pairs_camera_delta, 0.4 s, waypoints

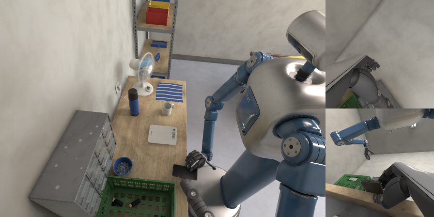R 193 423 1197, -76 45 -47, 6 -67 -74, 28, tips 22 42 177, 30 92 178, 5 92 177, -18 92 173, -39 95 155. L -4 218 350, -69 -44 57, 72 -52 47, 136, tips 21 15 175, 30 -148 177, 6 -149 178, -18 -150 173, -40 -147 146. Camera 2041, 6 -67 -74

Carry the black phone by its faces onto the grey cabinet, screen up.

R: position x=+0 y=-2 z=-1 grip=-11 thumb thumb_x=+0 thumb_y=+5 thumb_z=-1 index index_x=+0 index_y=-6 index_z=+0 middle middle_x=+0 middle_y=-6 middle_z=+0 ring ring_x=+0 ring_y=-8 ring_z=+0 little little_x=+0 little_y=-10 little_z=+0 | L: position x=+0 y=+0 z=+0 rotation rx=+0.0 ry=+0.0 rz=+0.0
